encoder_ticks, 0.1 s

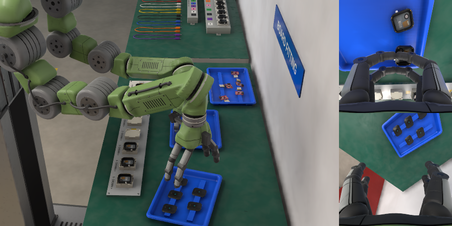R joints 20 33 59 27 105 165 36, 596 -383 1052, 0 0 -100, 65 76 0, 126, tips 18 -74 147, 18 74 147, -18 74 147, -18 -74 147. L joints -15 -5 72 32 138 121 -115, 527 74 846, 0 0 -100, 1 -100 0, 0, tips 18 7 130, 18 -7 130, -18 -5 130, -18 7 129. Torso joints 705. Base. Camera 653 -1370 1883, -10 83 -55, 99 12 0
2273,2425,2717,2350,3245,3920,2458,126,18,-74,147,18,74,147,-18,74,147,-18,-74,147,1872,1988,2867,2408,3622,3430,735,0,18,7,130,18,-7,130,-18,-5,130,-18,7,129,705,0,0,2048

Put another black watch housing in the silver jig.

2273,2425,2716,2350,3245,3919,2458,126,18,-74,147,18,74,147,-18,74,147,-18,-74,147,1872,1990,2875,2403,3614,3442,727,0,18,3,127,18,0,126,-18,1,126,-18,1,126,705,0,0,2048
